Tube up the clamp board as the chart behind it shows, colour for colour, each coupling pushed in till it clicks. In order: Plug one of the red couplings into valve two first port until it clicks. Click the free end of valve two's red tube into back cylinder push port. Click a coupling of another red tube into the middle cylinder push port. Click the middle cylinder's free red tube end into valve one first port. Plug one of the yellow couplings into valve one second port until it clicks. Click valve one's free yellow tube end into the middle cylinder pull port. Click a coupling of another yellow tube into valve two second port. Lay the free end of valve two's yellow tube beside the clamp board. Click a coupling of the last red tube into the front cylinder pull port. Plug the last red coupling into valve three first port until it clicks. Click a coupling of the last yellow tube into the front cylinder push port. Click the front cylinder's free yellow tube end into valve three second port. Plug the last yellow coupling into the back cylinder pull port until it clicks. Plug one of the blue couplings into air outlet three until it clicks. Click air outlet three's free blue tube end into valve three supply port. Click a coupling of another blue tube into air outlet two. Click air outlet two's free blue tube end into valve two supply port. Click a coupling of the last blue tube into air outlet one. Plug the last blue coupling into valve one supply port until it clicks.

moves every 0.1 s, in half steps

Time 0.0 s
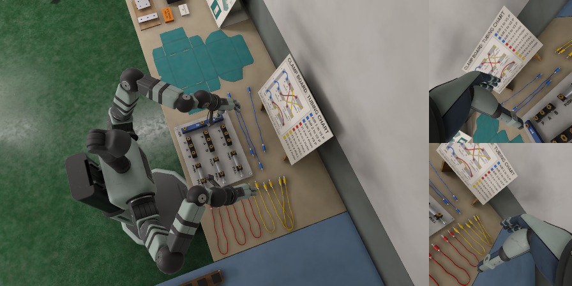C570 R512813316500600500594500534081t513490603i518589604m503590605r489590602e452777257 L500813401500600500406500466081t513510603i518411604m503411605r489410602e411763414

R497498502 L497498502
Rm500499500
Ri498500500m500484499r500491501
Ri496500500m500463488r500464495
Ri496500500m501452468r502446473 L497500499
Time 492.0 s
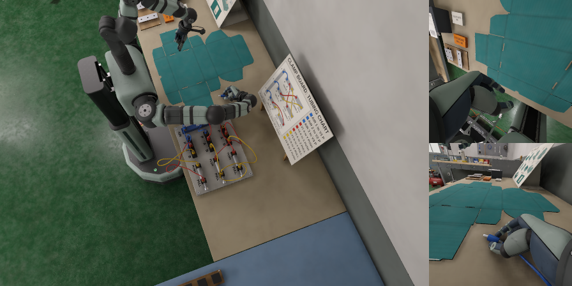C570 R497899468432573500501501600006t514526604i514552605m506538553r492535547e486824405 L438853515467566433528439426013t513478604i513442606m505463562r491466556e401760514

Rt498499501i499501501m499499510r500499508
R497504499t499503501i500499501
hold
R494506499t499505500i500496500
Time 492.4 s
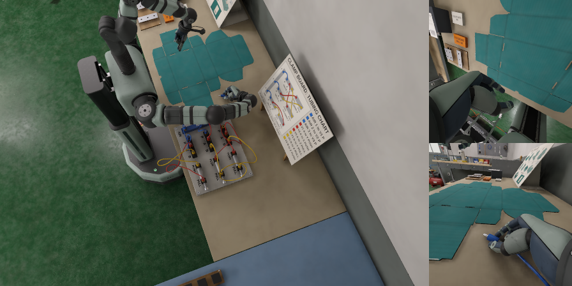C570 R498899468432573500501501600005t514527605i514552605m505537562r492534555e486824406 L438853515467567433528439426013t513478604i513442606m505463562r491466556e401760514

Rt499504499i500497499
Rt499508497i501492497m500500498r500500499
R494506499500500500500t499513495i501488495r500500497
Rm501500497
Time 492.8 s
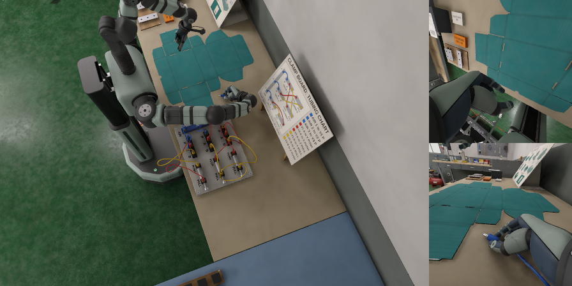C570 R497899468432573500501501600003t515528605i514550605m505537561r492534554e486824405 L438853515467566433528439426013t513478604i513442606m505463562r491466556e401760514

Rt499513495m501500497
Rt499513496r500500498
hold
Rm500500497r500500498
hold
Rr500500498
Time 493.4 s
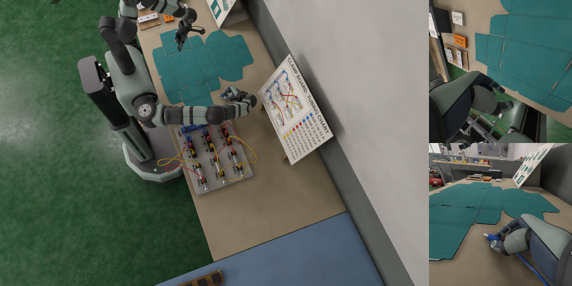C570 R497899468432573500501500600002t514529604i513550605m506537557r492534551e486824405 L438853515467567433528439426013t513478604i513442606m505463562r491466556e401760514

Rt499512496m500500498r500500498e501508494
hold
Rm500500498r500501498e502510492
R497502499
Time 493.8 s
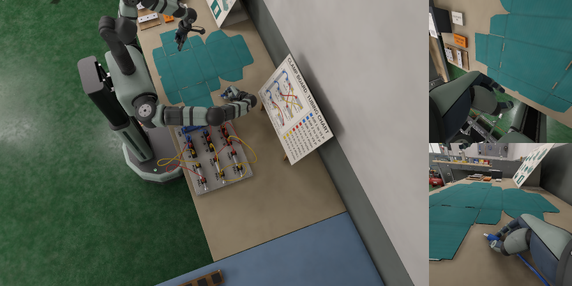C570 R497899468432573500501501600002t514529604i513550605m506537555r492534548e486825404 L438853515467567433528439426013t513478604i513442606m505463562r491466556e401760514

R496484498
R496460498m500501498r500501499
R497428492489502502500t499508497i501492498
R498406482478508507500t500505498i501495499m500500499r500501500
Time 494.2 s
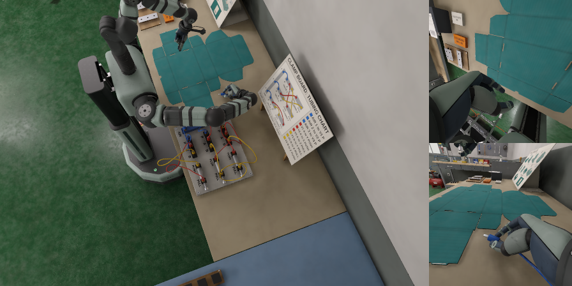C570 R497891467431572498502504600003t513529604i513551605m506538553r492536547e485818401 L439853515467566433528439426013t513478604i513442606m505463562r491466556e401760514

R498398475462514511500m500500501r500500501
R499398469448520515500t501506498i501493498
R500410471442524514500t501506499m500500502r500499501
R499428477440526511500t501507499i501492498r500500501
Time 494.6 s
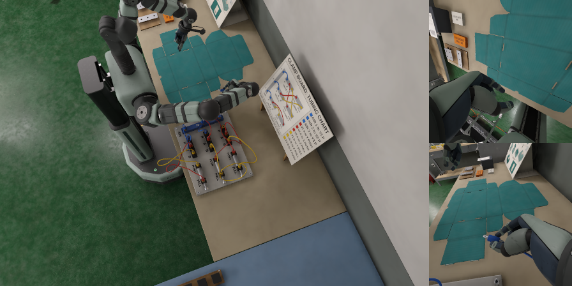C570 R497870461423562486514538591003t512529604i513551605m506538554r492536548e480799402 L438853515467566433528439426013t513478604i513442606m505463562r491466556e401760514

R499440479441526508500t501506499i501494498 L498500501
R500446481440528503500t501505498
R499452479440528499500
R499456477440528496500
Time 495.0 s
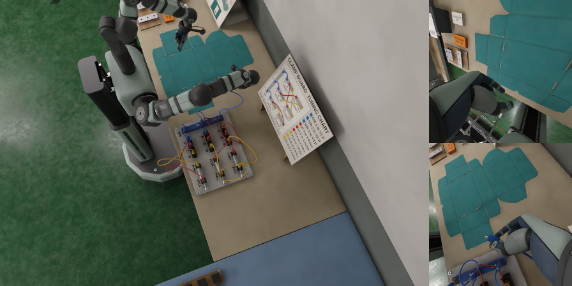C570 R497857456417551478530574560003t513528604i513551605m506538555r492536548e472786412 L438853515467566433528439426013t513478604i513442606m505463562r491466556e401760514

R500460474442528492500t502507498i501494498e466470572
R499464469443530489500
R497472466444530487500t502508498i501493498
R497478459443530482500t501506499i501494499
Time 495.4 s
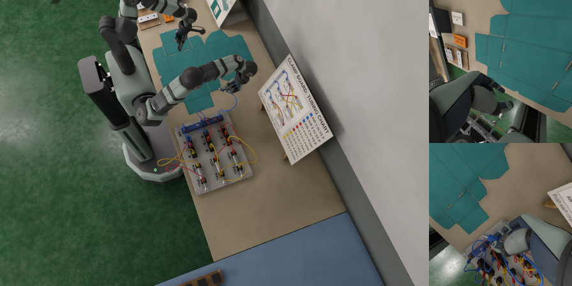C570 R497850450415547477543588522003t513529604i513551605m506538555r492536548e464779427 L438853515467566433528439426013t513478604i513442606m505463562r491466556e401760514

R497488454445528481500i500495499
R497494452447528477500t500505499
R498502453450526475500
R498510456456524476500i501494498
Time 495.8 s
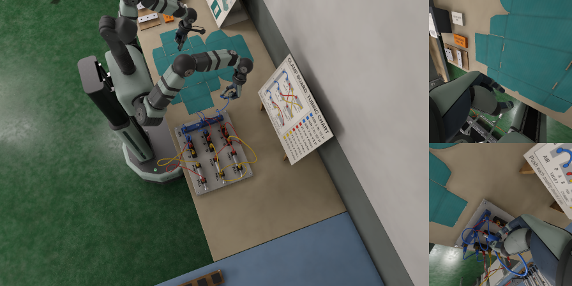C570 R497847441418551476556579475003t513529604i513551605m506538555r492536548e456778440 L438853515467566433528439426013t513478604i513442606m505463562r491466556e401760514

R498514463462520479500
R496516469469516482500
R497524466467516479500
R497538459461520470500e511522517
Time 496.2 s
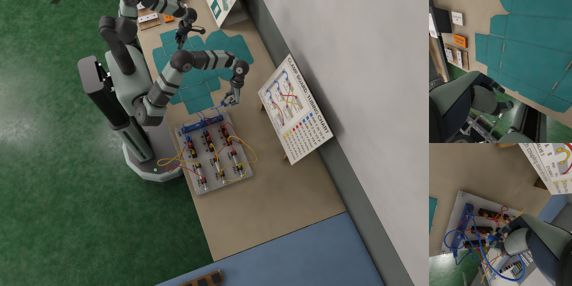C570 R497851432423558473561555444003t513528605i513551605m506538555r492536548e454781446 L438853515467566433528439426013t513478604i513442606m505463562r491466556e401760514

R495556453457522466500e523530509
R495572448457522464500
R495578453465518468500
R495574460474512474500
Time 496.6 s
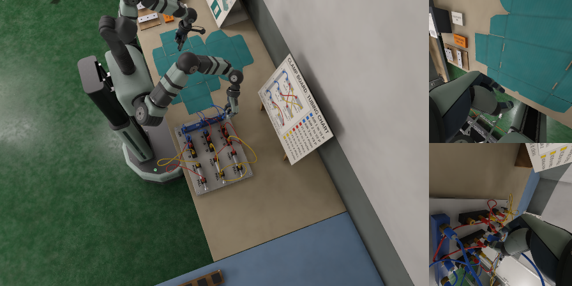C570 R497866421434567466560519422003t513528605i513551605m506538555r492536548e460787446 L438853515467566433528439426013t513478604i513442606m505463562r491466556e401760514

R495560474484506487500
R497546488494502494500
R498526497
hold
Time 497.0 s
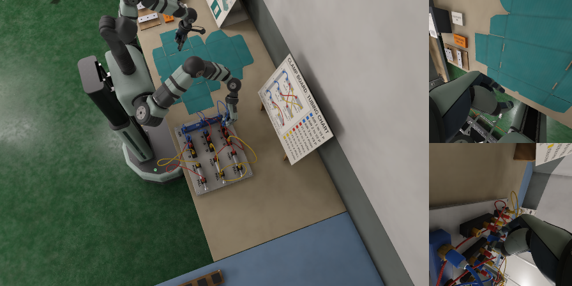C570 R497876418437568462558509419003t513528605i513551605m506538555r492536548e465793446 L438853515467566433528439426013t513478604i513442606m505463562r491466556e401760514

hold
hold
R494504502498500489500
R492508503497500481500
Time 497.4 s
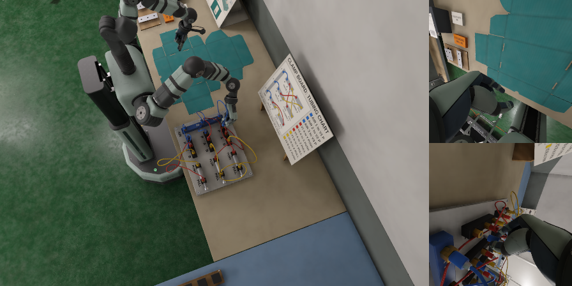C570 R497877418440570462559507419003t513528605i513551605m506538555r492536548e465793446 L438853515467566433528439426013t513478604i513442606m505463562r491466556e401760514

R494508502497500485500
R496508501
R497508499
R499508498
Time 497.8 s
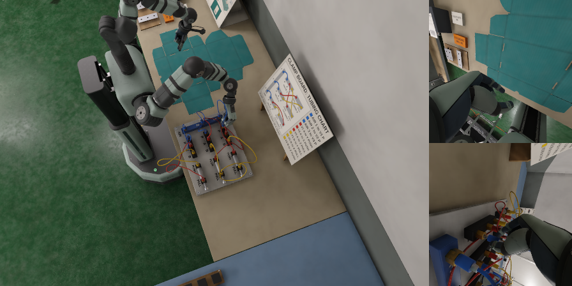C570 R496880418444573461559502419003t513528605i513551605m506538555r492536548e465793446 L438853515467566433528439426013t513478604i513442606m505463562r491466556e401760514

hold
Rt500507498
Rt501508498i501493498
Rt501509497i501491497m499500499
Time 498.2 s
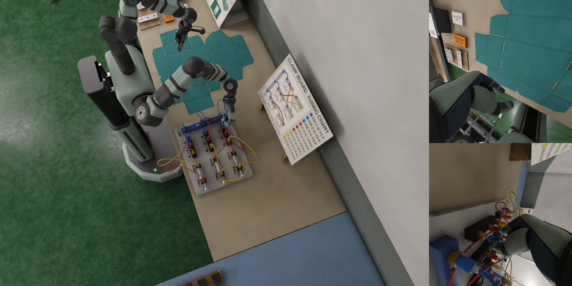C570 R496880418444573461559502419003t512529604i513551605m506538555r492536548e465793446 L438853515467566433528439426013t513478604i513442606m505463562r491466556e401760514

R497500499500498500500t502512496i502488496r500500499
R496502501500490500500t502519493i503481493
R495504503502482499500t503523490i504478490
R495508503502478499500i504478490m500500499
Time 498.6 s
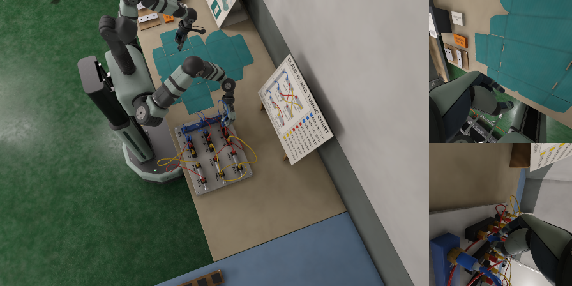C570 R496880419448574456566502425001t512530604i513550605m505538554r492536548e464792446 L438853515467566433528439426013t513478604i513442606m505463562r491466556e401760514

R495510503501476502500i504477489
R495510503501476502500
R493512504501478502500r500501499
R493512504501486502500
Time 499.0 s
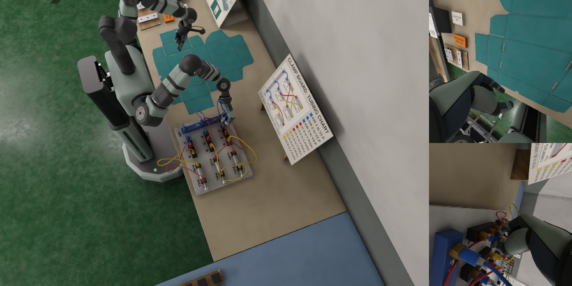C570 R496881419456573448577502436000t511531604i515551605m505538553r492536547e462790447 L438853515467566433528439426013t513478604i513442606m505463562r491466556e402760514

R494508502
hold
hold
R497502499t504519492i502479490r500499501
R499500498t503508497i500489496m500499504r500498503
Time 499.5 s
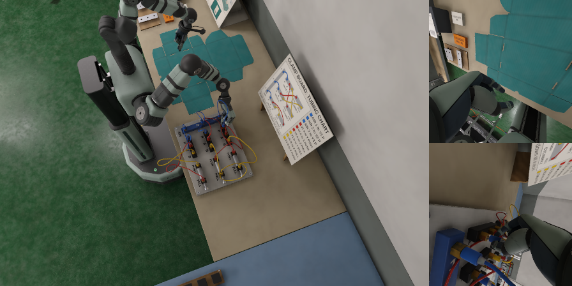C570 R497881419456573448578502437000t510531604i515551605m505538553r492537547e462790447 L438853515467566433528439426013t513478604i513442606m505463562r491466556e402760514

R499492498512500507500t502495500i499502499m500500505r500499506
R499484496524500518500t502491501i498506500m500499509r500498508
R500474493536500529500t502491501i499507500m500500506
R503466493545500535500t501493501i499506501
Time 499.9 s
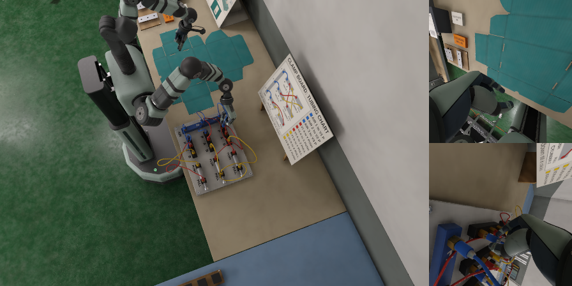C570 R497879419447574460576522439010t513524604i513556605m505536561r492534555e463783437 L438853515467566433528439426013t513478604i513442606m505463562r491466556e401760514

R501468494548500538500t500497500i499503500m500500502
R499476496545500535500m500500501
R499486498535502528500t499501500
R498492501521502517500
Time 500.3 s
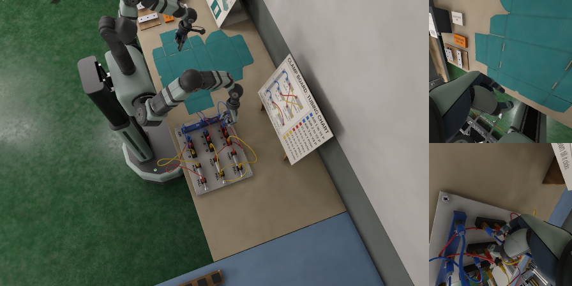C570 R496873419428568483566558452014t513521604i512558605m505537562r492534556e465778420 L438853515467567433528439426013t513478604i513442606m505463562r491466556e401760514

R498496501510500508500
hold
Ri500499500
hold
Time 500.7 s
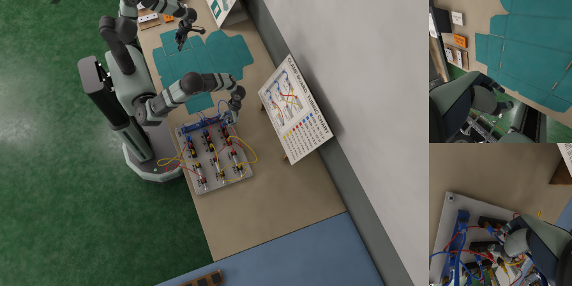C570 R496873419426566486564562455013t512522605i512558605m505537562r492534556e465778418 L438853515467566433528439426013t513478604i513442606m505463562r491466556e401760514

hold
R496500501i500499500
R493502500
R493506500i500499500
R494508502
